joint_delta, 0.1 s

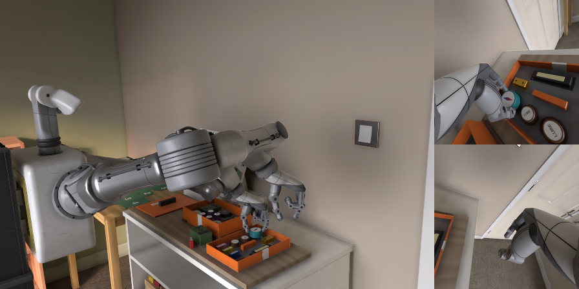R joints 116 102 -112 108 -103 64 -120, 549 -480 235, 0 0 -100, 87 -49 0, 16, tips 15 28 134, 16 74 135, 7 47 81, -11 44 71. L joints 77 8 -72 79 44 -67 57, 663 -224 67, 0 0 -100, -83 56 0, 26, tips 14 -21 134, 16 -77 135, 7 -49 68, -11 -46 60. Torso joints 627. Base. Camera -212 -1167 665, 59 78 -21, 79 -61 -4

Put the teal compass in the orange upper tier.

R500500500500500500500501t500500500i500500500m500500500r500500501 L500500500498500501499485t500483496i502517496m500501501r500500500 B500500500
